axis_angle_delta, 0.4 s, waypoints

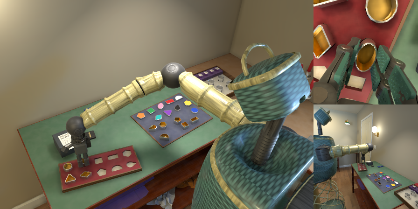R 738 229 52, -1 0 -100, 93 -36 -1, 30. Camera -117 576 1156, 55 -53 -65, -67 -75 4

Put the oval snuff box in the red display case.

position: 0.0 0.0 -0.8; rotation: 0.98 -0.20 0.00 0.1; gripper: 2.2
